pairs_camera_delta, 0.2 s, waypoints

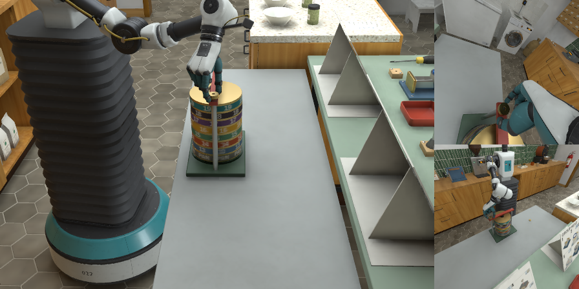R -11 -139 1355, 15 82 55, -50 54 -68, 21, tips 16 22 125, 15 72 126, 7 44 65, -10 42 58, -21 41 52. Base. Camera 878, -2 -84 -54

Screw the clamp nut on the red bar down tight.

position x=-1 y=+1 z=-1 rotation rx=+0.8 ry=-2.8 rz=-19.1 grip=+4 thumb thumb_x=-1 thumb_y=-5 thumb_z=+0 index index_x=+0 index_y=+3 index_z=+0 middle middle_x=-1 middle_y=-1 middle_z=+9 ring ring_x=+0 ring_y=+0 ring_z=+5 little little_x=+0 little_y=-2 little_z=+6 | base forward=+0 left=+0 turn_left=+0.0
